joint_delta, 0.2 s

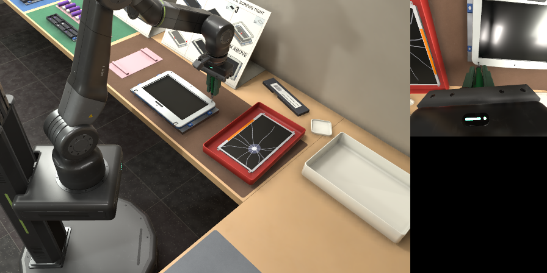R joints -37 31 84 0 65 167, 481 238 82, -1 -1 -100, -77 64 0, 17. Torso joints 348. Base. Camera 370 -765 900, 7 69 -72, 100 -4 5

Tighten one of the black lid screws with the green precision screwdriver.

R499499501499501473483 B500500500
